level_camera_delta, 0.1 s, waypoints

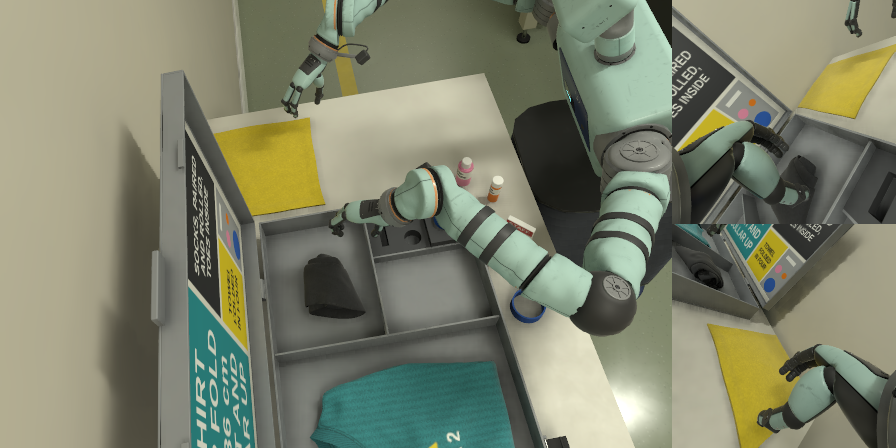R -135 917 834, -13 99 -11, -76 -17 -63, 51, tips 12 7 105, 18 71 105, 3 71 105. L -27 890 502, -14 99 2, 98 14 -11, 49, tips 12 -9 105, 18 -70 105, 4 -70 105. Base. Camera 1024, -6 86 50, 100 7 0

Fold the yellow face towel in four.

R500502501 L497500510500500500501t500500500i500499501m500500500 B500500500
